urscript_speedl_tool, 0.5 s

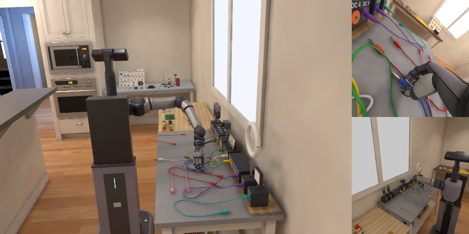R 121 751 1467, 17 98 -8, -41 0 -91, 21, tips 13 22 104, 17 57 105, 3 56 105, -10 57 102. Base. Camera 1582, -1 29 96, 100 4 0

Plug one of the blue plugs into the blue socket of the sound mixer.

speedl(in_tool([-0.004, -0.014, 0.016, -0.01, 0.01, 0.01]), a=5)
rq_move(186)
set_thumb([0.000, 0.000, 0.000])
set_index([0.000, 0.000, 0.000])
set_middle([0.000, 0.000, 0.000])
set_ring([0.000, 0.000, 0.000])
set_base([0.000, 0.000, 0.000])
